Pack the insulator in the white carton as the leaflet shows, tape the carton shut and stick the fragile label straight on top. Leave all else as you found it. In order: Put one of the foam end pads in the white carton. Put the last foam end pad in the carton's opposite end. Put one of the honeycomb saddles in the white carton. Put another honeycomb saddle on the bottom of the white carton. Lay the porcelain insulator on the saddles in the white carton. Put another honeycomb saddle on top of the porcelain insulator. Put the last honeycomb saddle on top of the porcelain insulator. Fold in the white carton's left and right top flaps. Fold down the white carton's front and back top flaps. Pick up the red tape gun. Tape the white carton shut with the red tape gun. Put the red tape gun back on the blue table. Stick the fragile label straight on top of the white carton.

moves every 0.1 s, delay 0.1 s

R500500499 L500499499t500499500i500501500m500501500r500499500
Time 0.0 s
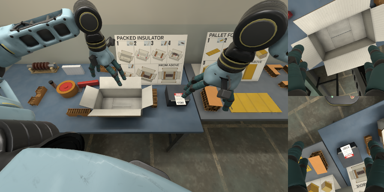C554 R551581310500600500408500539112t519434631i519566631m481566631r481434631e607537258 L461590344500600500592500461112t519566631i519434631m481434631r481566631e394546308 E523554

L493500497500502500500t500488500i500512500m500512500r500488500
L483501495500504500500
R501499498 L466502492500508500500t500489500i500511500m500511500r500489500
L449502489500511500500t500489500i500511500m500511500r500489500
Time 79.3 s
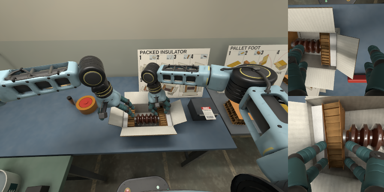C550 R521628336526595482403526498033t519476631i519525631m481525631r481476630e574559312 L471607319514599500401514497112t518566631i519434631m481434631r481566631e394549286 E494550

R503496499
R506492499r500498501
R506481499e506488499
R503470499500500501500t500505500i500495500m500495500r500504500
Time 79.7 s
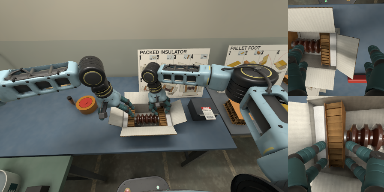C550 R522626336526595482403526498034t519475631i519525631m481525631r481474631e575558312 L471607319514599500401514497112t518566631i519434631m481434631r481566631e394549286 E494550

R498457499501500505500t500511500i500489500m500489500r500512500
R498449498502500512500t500502500i500499500m500499500r500502500
R516452500504501521500t500503499i500493498m500493498r500508498
R539461501506501529500t500504500i500496500m500496500r500505500
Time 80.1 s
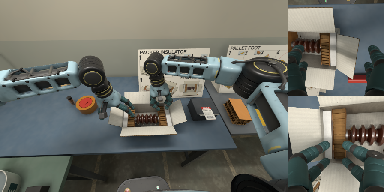C550 R522613336518597483402518498022t519481631i519519631m481520631r481480631e583552309 L471607319514599500401514497112t518566631i519434631m481434631r481566631e395549286 E494550

R561476503507501534500t500504500i500496500m500496500r500504500
R572489504507501535500t500503501i500498501m500497501r500503501e586509429
R574499504507501533500i500499500m500499500r500501500
R567506504507502531500t500504499i500494498m500494498r500507498
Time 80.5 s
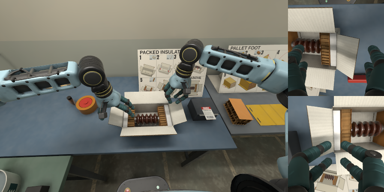C550 R539605337480598491402480499015t519484631i519516631m481516631r481485631e610554288 L471607319514599500401514497112t518566631i519434631m481434631r481566631e394549286 E494550

R549515502506502526500t500501500i500498500m500498500r500502500
R530520501505501520500t500504498i500494498m500494498r500507498
R514517500503501512500t500501500i500500501m500500501r500501500 L499500500
Rt500499501i500502501m500502501r500498501
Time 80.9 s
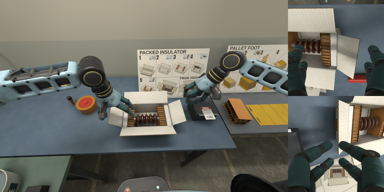C550 R554610339453588498412453498008t519487630i519512630m481512630r481489630e619557273 L471607319514599500401514497112t518566631i519434631m481434631r481566631e394549286 E494550

hold
Ri500502501m500502501
hold
hold
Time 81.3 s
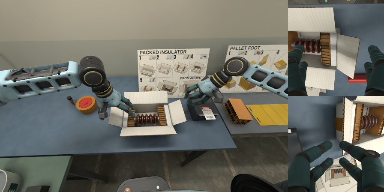C550 R555611339450587499413450498012t519486631i519514631m481514631r481487631e620557272 L471607319514599500401514497112t518566631i519434631m481434631r481566631e394549286 E494550

hold
hold
R498499499
hold
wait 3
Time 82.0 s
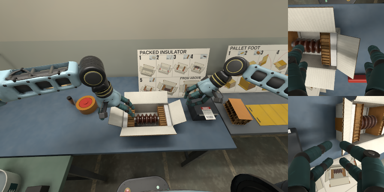C550 R555611339450587499413450498012t519486631i519514631m481514631r481487631e620557272 L471607319514599500401514497112t518566631i519434631m481434631r481566631e394549286 E494550

R498510498 L500509498
R496520498 L501519498
R491523498500499500500 L504524499
R485517499 L509521499
R477504498 L516508499501500500500
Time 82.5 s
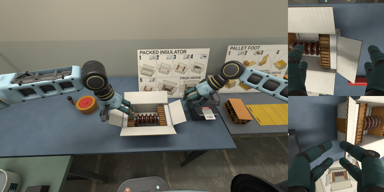C550 R554616338450587499413450498012t519486631i519514631m481514631r481487631e619558273 L472612319514599500401514497112t518566631i519434631m481434631r481566631e395551287 E494550

R471492498 L523495499
R465488497 L528488500
R460491497i500508503m500508503 L532488500r500495502
R457499496500500499500i500513505m500513505e487501522 L534493501t501493503r500492503e528495517
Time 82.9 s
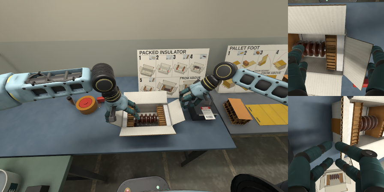C550 R545614339450587499413450498001t519486631i519503626m481503626r481487631e616559279 L479611320513599501401513498112t518572629i519434631m481434631r481572628e402551293 E494550

R456508496500500497500i500517508m500516507e485502524 L534497501t501492503r500491504
R458516496500500492500i500519508m500518507e480502529 L533501502t500494502r500493503
R466515498501500487500i500513505m500512504 L533505500
R475517497501500487500m500506502 L533511499t500497501
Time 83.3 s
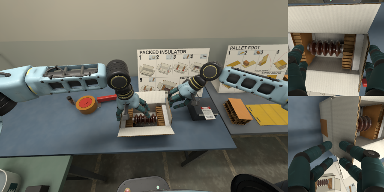C550 R533617338455589498411455498014t519486631i519516632m481516632r481487631e611559287 L491611320513599500401513497112t519565631i519434631m481434631r481565631e412550297 E494550

R482518497501500489500i500506502m500503501 L530517499500500500500
R488514498m500501500 L524522499500500503500t500498501
Ri500503501m500499500 L518525499500500506500
Ri500502500m500496499 L512525499500500508500t500499501
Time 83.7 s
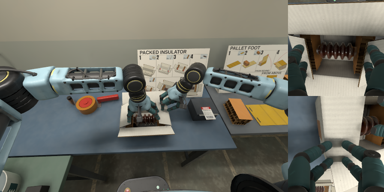C550 R527622338465594499406465497017t519486631i519519633m481520633r481487631e606560292 L500616320511599500401511497112t519565631i519434631m481434631r481566631e422553301 E494550

Rm500495498 L507524500500500507500
Ri500500499 L504522500501500506500
R499500499i500497499m500497499r500499500 L502520500501500505500r500497501
R501490501i500495498 L502514499
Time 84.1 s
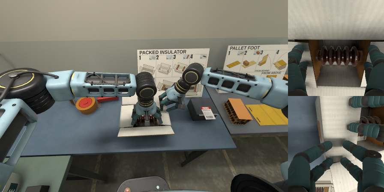C550 R527622338466594499406466497017t519486631i519519633m481515631r481487631e606560293 L503624320502600500400502497112t519565632i519434631m481434631r481565632e429555302 E494550

R505478504t500499500i500496499m500500499r500498500 L501508499500500502500r500498501
R507462511501500499500m500501500r500499500
R506454520500500497500m500501500 Lt499499500
R497461536500500494500e477484523 Lr500499500
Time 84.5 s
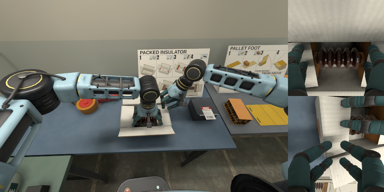C550 R528615340466594500406466497014t519485631i519515631m481515631r481485631e606557293 L503626320501600500400501497112t519566632i519434631m481434631r481565632e430556303 E494550

R487475550500500491500e457486536 Li500499500
R479488560501500488500e442488542
R476497562501500487500e432491541
R478508552501500489500 Le504498501
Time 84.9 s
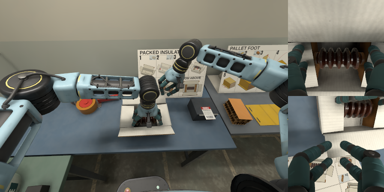C550 R525606356476597499403476497014t519485631i519515631m481515631r481485631e590553306 L503626320501600500400501497112t518566631i519435631m481434631r481565631e430556303 E494550

R483518538502500491500
R490528519 Lt500498500i500498499
R496531502 L501504499r500499500
R500518486
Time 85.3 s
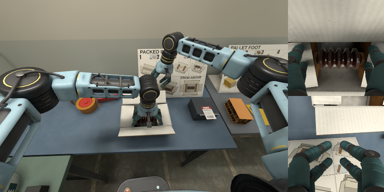C550 R520610368485599499401485497014t519485631i519515631m481515631r481485631e579553311 L504625320501600500400501497112t518566631i519434631m481434631r481565631e431554302 E494550

R502500476 Lr500500501
R503489469 Lt500499501r500500501
R503487465
R502492461499500499500e520494491
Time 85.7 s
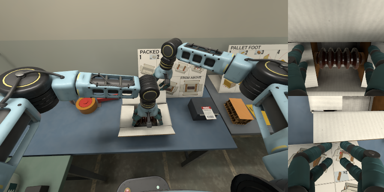C550 R520612361485599501401485497013t518486631i519515631m481515631r481485631e585554308 L504625320501600500400501497112t518566631i519434631m481434631r481566632e430554302 E494550

R502497460e520494490
R502506460t501498501
R502513463 Lm500498500
R502520467 Lm500498499r500500499
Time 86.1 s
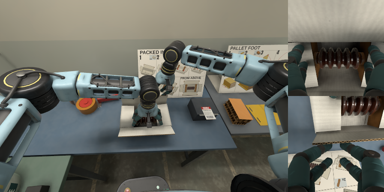C550 R520611351486599501401486497013t518486631i519515631m481515631r481485631e590553306 L504626320501600500400501497112t518566631i519434631m481434631r481566632e431554303 E494550

R501526473
R501529480
R501527487t501498501 Li500497499
R501519493t501498501
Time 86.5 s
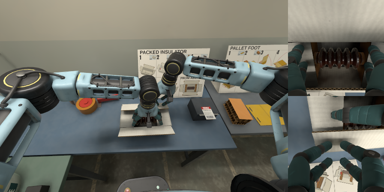C550 R520619341486599500401486497013t518486631i519515631m481515631r481485631e594556304 L503626320501600500400501497112t518566631i519434631m481434631r481566631e430554303 E494550

R501511496
hold
Rt500497501 Lt500499501
hold
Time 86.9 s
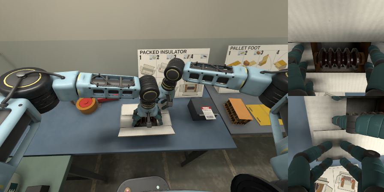C550 R520622340486599500401486497013t519486631i519515631m481515631r481486631e594557303 L503626320501600500400501497112t518566631i519434631m481434631r481566631e431555303 E494550

Rt500496501 Lr500500501
L500498499
Rr500499500 L499488499
Rr500498501 L497473499t501500500
Rt500495502 L494456498
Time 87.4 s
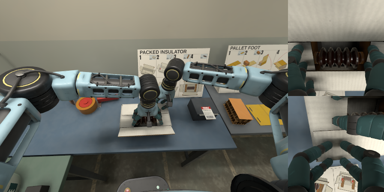C550 R520622340486599500401486497012t519486630i519515631m481515631r481486630e594557303 L503624320500600500400500497112t518565632i519433631m481434631r481566632e430554302 E494550

L491450489t500489500i500512501m500513501r500488500
Rt500494502 L488454473i500514501
L487468456t499490499m500513500r500490499
Rr500497501 L486483443t500491499i500511500m500510500r500491499e481488494
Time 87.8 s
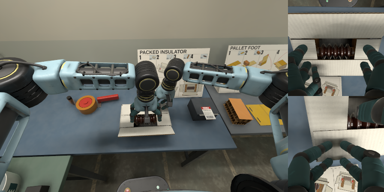C550 R520622340486599500401486497013t519486631i519515631m481515631r481486631e594557303 L500608313500600501400500497094t519555632i519444632m481445632r481555632e425546301 E494550

Rt500494502 L486494437t500490499i500510499m500510499r500491499e482490494
L486500436t500489500i500511500m500511500r500489500
Rt501494502 L488508445t500489500i500511500m500511500r500489500
Rt501493502 L491520462t500495500i500505500m500505500r500490500
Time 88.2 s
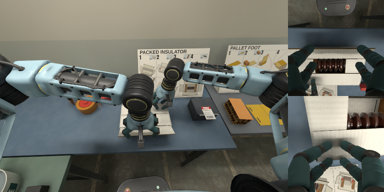C550 R520622340486599500401486497013t518486631i519515631m481515631r481485631e594557303 L495607294500600501400500497071t519543631i519455631m481456631r481545631e420543299 E494550

Rr500497502 L494528481t500496500i500504500m500504500r500496500
L497529498t500498500i500504500m500504500r500496500
L499519511t500488498i500517498m500517498r500484498
Rt500494502 L499504521t500499500i500503500m500503500r500498500
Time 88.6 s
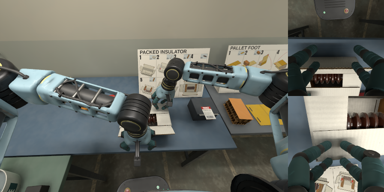C550 R520621340486599500401486497014t519485631i519515631m481515631r481485631e594557303 L494615291500600500400500497059t519537631i519462631m481463631r481537631e420548300 E494550

L499492527t500492499i500513498m500513498r500487498
L499486532t500505500i500495500m500494500r500506500
Rt500495502r500497501 L499489536t500503500m500492500r500506500
L498494537m500489501r500509501
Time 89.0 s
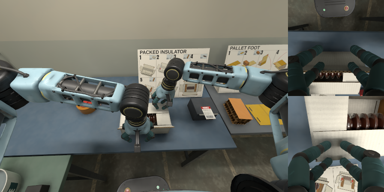C550 R520621341486599500401486497015t519484631i519515631m481515631r481485632e594557304 L494612300500600500400500497054t519536631i519466631m481467630r481534631e418547300 E494550

Rr500497500 L498501537m500491501r500508501e500499500
Rt500496501 L499507535m500493500
L499515532
L499522527
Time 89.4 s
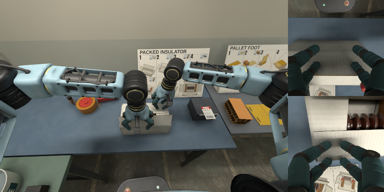C550 R520621340487599500401487497014t519484631i519515631m481515631r481484631e594557304 L493614312500600500400500497059t519537631i519463631m481459631r481540631e419548300 E494550

R500498500 L499526521m500498500
R500487500 L499526514m500500501
R499472500500502501500t500483501i500512500m500512500r500486500 L499521508r500502500
R499458501500504500500t500477500i500516500m500515501r500486500e501481499 L499513503m500501500r500501499
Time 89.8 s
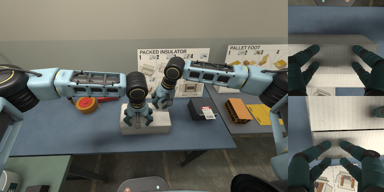C550 R520618340486599500401486497020t519480632i519516632m481517631r481481632e594556303 L493621317500600500400500497059t519537631i519463631m481458631r481541631e420552300 E494550

R496456504499512499500t500478498m500514500 L499501500m500502500r500500499
R492465509497525498500t500488498 L499486498m500503500r500499500
R488478515496536497500t500503499r500498499 L498471498500499500500m500504500r500498500
R486490518495543497500t500508501 L497457499500497501500r500497500e498479498
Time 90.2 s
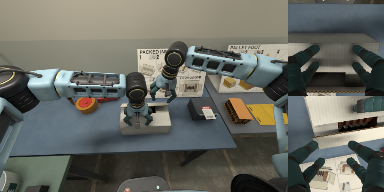C550 R518605343488599500403488521053t519461630i519530632m481530631r481469631e591550305 L493618317500600500400500497059t519537631i519463631m481459631r481541631e419550300 E494550

R485496519496546496500t500508501 L490455500499488501500t500513500i500487500m500490500r500511500e491477495
R485498518496547497500t500505500 L479463499498475503500t500518500i500482500m500481500r500516500e486480493
R486499518497547497500 L468475499497463504500e479486490
R486498518497547497500 L462485499497457505500m500490500e477491489
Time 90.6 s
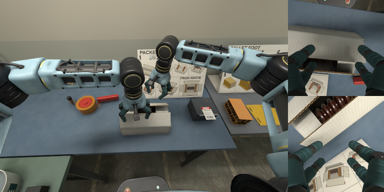C550 R514605349492600500427494568045t519469631i519531631m481531631r481469631e583549308 L487606317498600498403498475088t519553631i519449631m481447631r481552631e415544298 E494550

R485499519498548497500 L460491500497454505500i500496500m500498500e475495488
R485499519499548497500 L460494500496453505500r500501500e475495487
R485499518499547496500 L460495501496453505500
R486499517499546496500 L460495501496453505500
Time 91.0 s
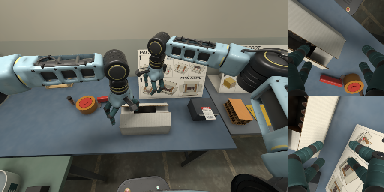C550 R509605356496600500473499596045t519470631i519531631m481531631r481469631e574548311 L474604318495600492430491429094t519555631i519445631m481444631r481555631e406543293 E494550

R488499516499541497500 L459495501497453505500
R490499513500533498500 L459495500497453506500
R494499508500523499500 L460495500498454507500e478495482
R497499504 L460495500498454508500
